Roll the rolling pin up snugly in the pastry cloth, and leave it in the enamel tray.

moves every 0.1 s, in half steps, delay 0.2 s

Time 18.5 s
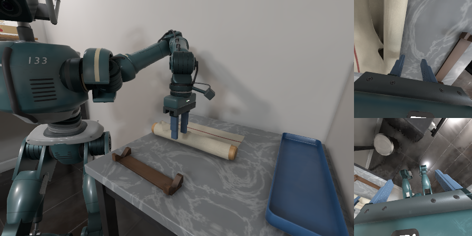C519 R390504299500600500402500479110e320463323 L503558374500600501444501417042e496486446

L503518501
L503536501
L502542503
L504536507498502501500
L515512519
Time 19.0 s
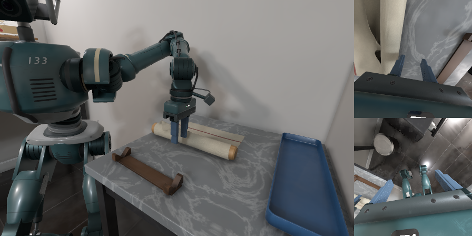C519 R390504299500600500402500479110e320463323 L504564375500600501444501417042e497486445

L526486536
L531476544
L531480544
L531488544
L530494547
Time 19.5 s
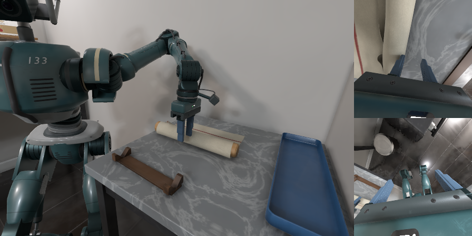C519 R390504299500600500402500479110e320463323 L510562384499600500444499417042e490484452

L531500549
L530506547
L530512547
L530516547e486510516
L529516545500500500500e486512516
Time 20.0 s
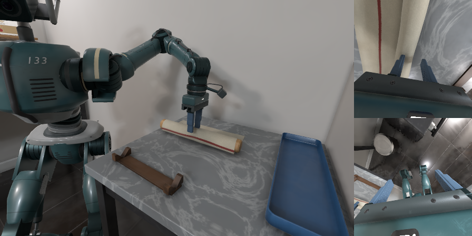C519 R390504299500600500402501479110e320463323 L520561398500600500444500417042e482483458

L529510545e485508514
L529496545e485508514
L531488544e486504511
L531492544
L532498546
